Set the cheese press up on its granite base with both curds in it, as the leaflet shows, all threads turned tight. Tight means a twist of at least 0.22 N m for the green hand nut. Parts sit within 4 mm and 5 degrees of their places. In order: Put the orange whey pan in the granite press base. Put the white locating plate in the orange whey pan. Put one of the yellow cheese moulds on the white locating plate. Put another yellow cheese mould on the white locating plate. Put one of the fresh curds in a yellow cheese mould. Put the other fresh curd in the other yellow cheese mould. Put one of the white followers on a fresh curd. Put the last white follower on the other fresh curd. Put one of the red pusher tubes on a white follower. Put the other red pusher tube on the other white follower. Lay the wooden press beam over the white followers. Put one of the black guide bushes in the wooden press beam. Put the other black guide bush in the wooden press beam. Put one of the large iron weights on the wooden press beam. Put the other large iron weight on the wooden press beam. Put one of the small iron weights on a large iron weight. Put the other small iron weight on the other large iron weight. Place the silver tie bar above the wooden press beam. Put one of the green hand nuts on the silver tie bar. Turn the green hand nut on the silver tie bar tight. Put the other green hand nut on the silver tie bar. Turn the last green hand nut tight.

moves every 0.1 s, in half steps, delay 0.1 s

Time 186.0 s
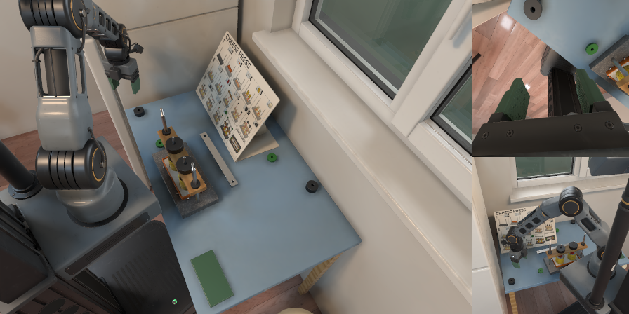C554 R406693459498600492596500472069e410587398

R492594555509528496500
R493600544508524498500
R496602532506518497500
R500600521505514499500
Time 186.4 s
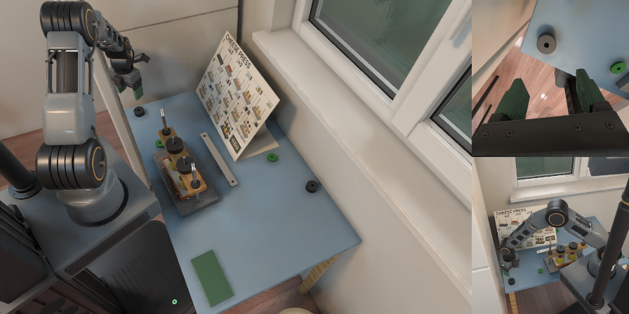C554 R404712471499600498589500454069e408603411

R500582512
R501560505
R500532500
R501512498
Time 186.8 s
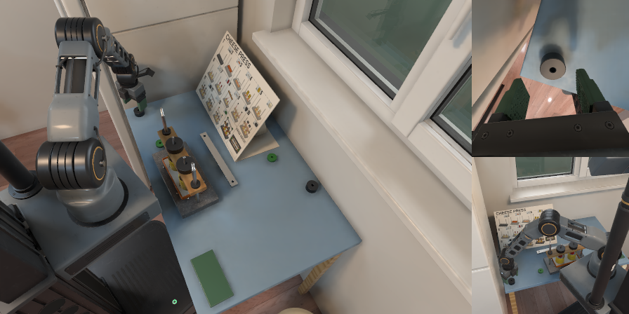C554 R403729474500600500586500449069e407615418

hold
hold
R506512501501500498493
R511524501
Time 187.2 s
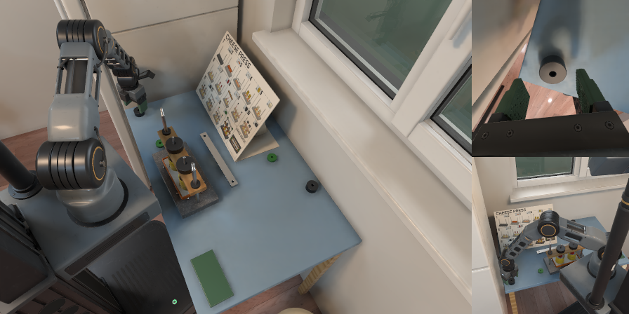C554 R403730474500600500586500449069e407616418

R509536500
R503538499
R500532500
R500522500
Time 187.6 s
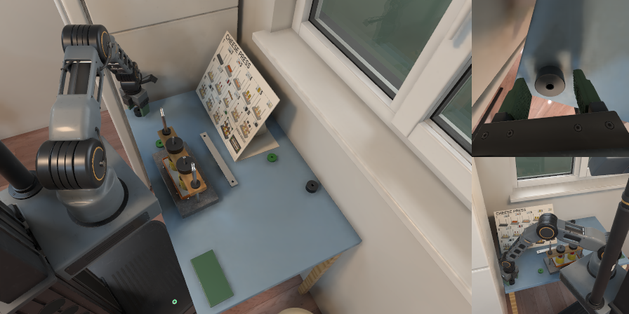C554 R405737474500600500586500449062e408621420

R500510500
hold
hold
R500500500500500500460
R500500500500500500460
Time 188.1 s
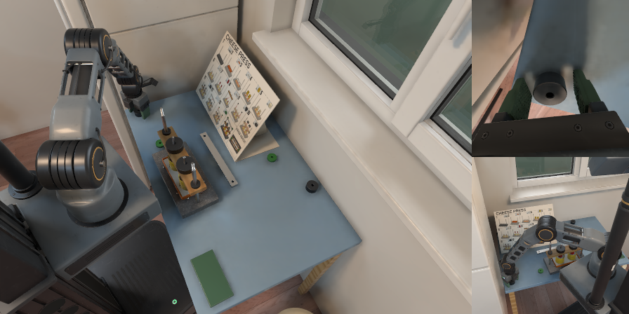C554 R405740474500600501586500449062e408623421

R500500500500500500460
hold
R500500500500500500460
R500500500500500500460
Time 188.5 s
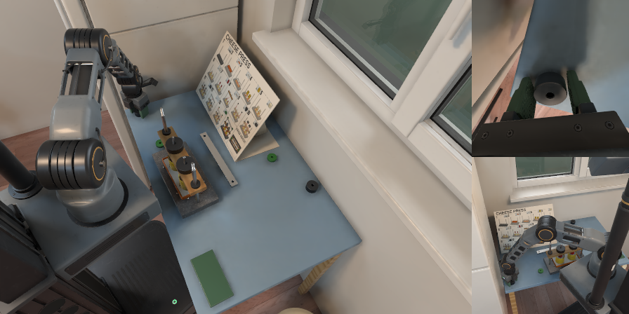C554 R405740474500600501586500449041e408623421

R501500498500500500490
R501500498500500500490
R501490498500500500490
R501470498
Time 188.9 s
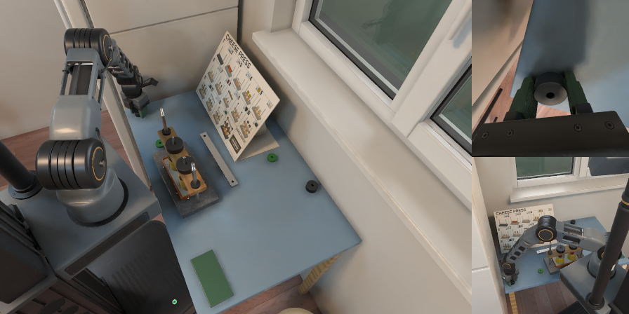C554 R405740474500600500586500449041e408623421

R513446494
R533428482
R550422473
R562424464
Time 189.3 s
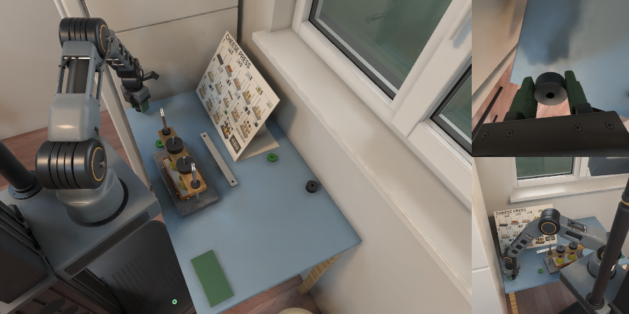C554 R410728471500600501586500449041e409614417

R566432457
R570436455
R571438453
R570442450
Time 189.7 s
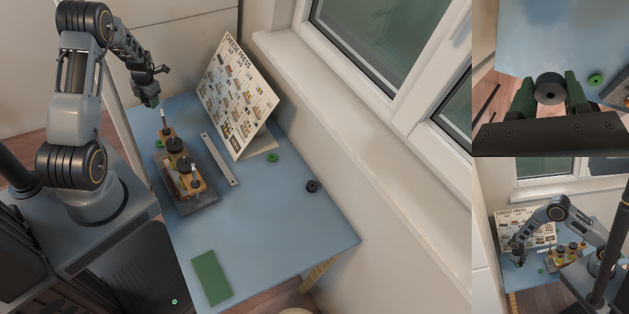C554 R426712461500600501586500449041e419597406

R569444447
R571446444
R570448441
R568450437
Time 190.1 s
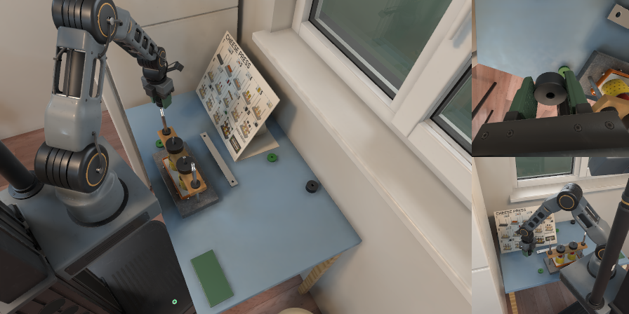C554 R438702451500600501586500449041e424589398

R565452434
R563452430
R559456425
R553460420
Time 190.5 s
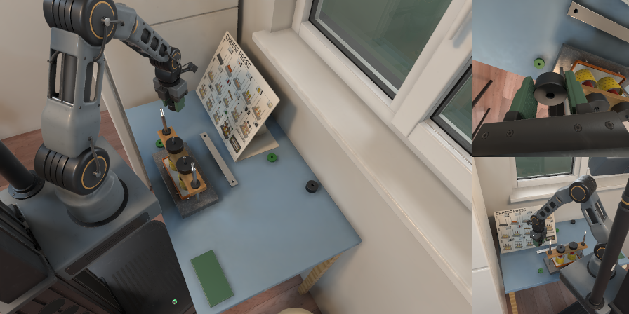C554 R452692437500600501586500449041e428580386

R542464414
R531470409
R511480405
R486494407
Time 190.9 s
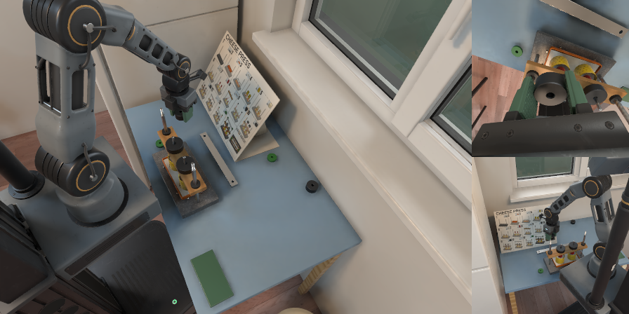C554 R460685419500600501586500449041e428573372

R470506423
R467512449
R475510472
hold
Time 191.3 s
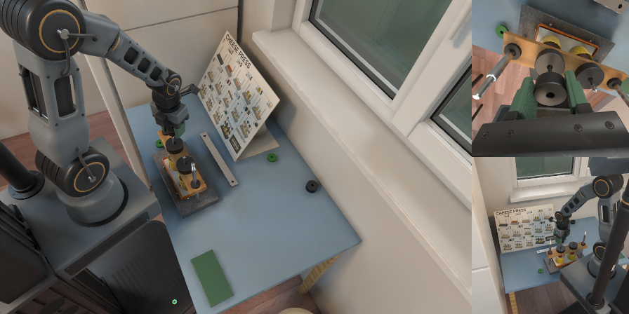C554 R454686404501600501586500449041e423570362

hold
R500500500
R500500500
R500508500
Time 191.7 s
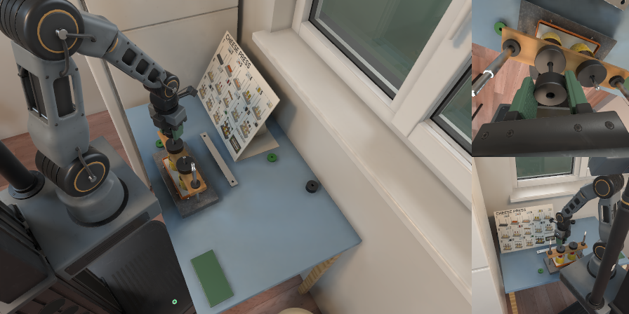C554 R453687404500600500586500449041e423569361

R502520501503500499500
R502528501504500498500
R500526500
R500526500
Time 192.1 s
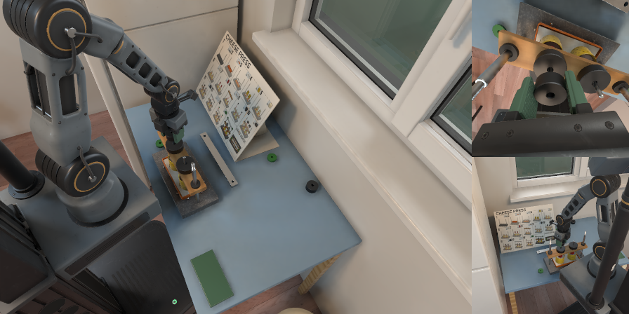C554 R454692404501600502586500449041e425571365

R500534500
R500536500
R500526500
R500512500
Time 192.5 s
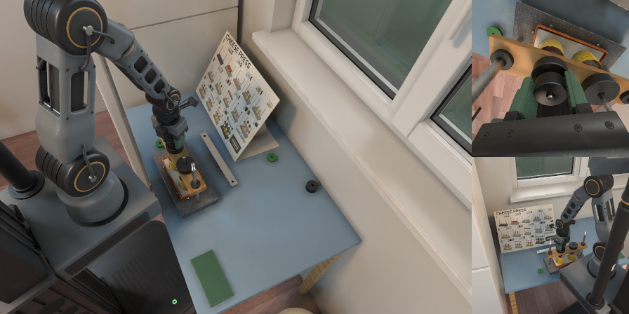C554 R454699404501600502586500449041e430573371

R500504500
hold
hold
R500502500500500500521
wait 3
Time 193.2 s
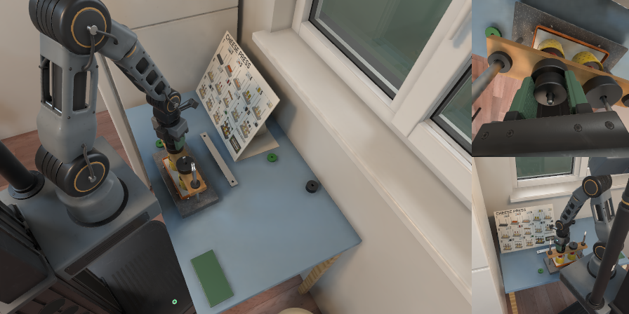C554 R453699404501600502586500449041e430574371

hold
hold
hold
hold
R500488500
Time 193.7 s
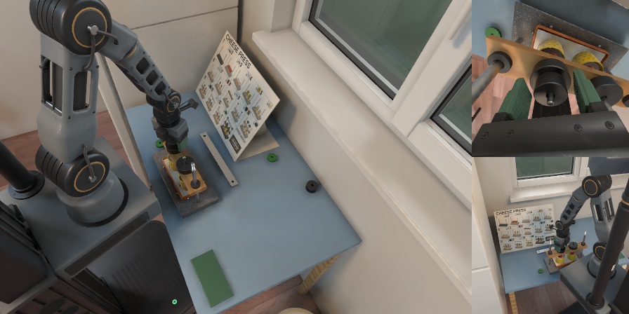C554 R453700404501600502586500449062e430574372

R500468500
R506452497
R516442496
R542448492
